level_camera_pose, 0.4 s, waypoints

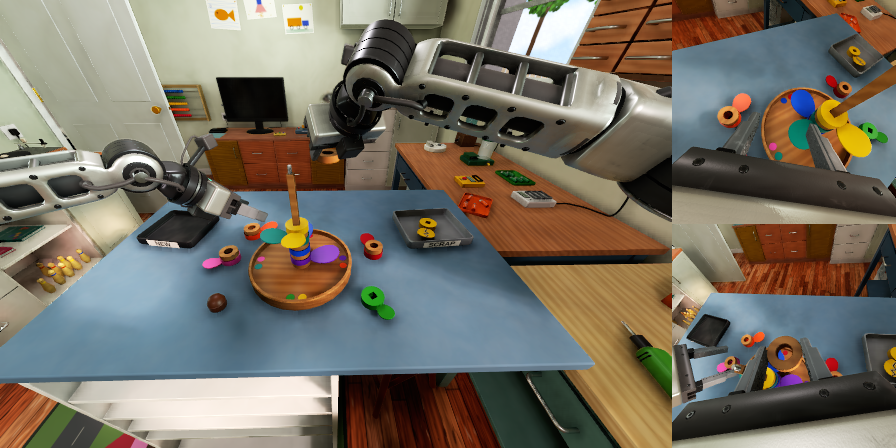R -15 141 430, -29 64 71, 93 0 38, 45. L -187 266 418, 48 69 54, 75 -1 -66, 65. Base. Head 8 36. Camera 429, 0 59 81, 100 0 0
R496535358471564571593500538045 L453566355548569554575499434065 B500500500 E500500

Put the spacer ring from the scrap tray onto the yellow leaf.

R479530350466564568589500545037 L434585370533576556587499450069
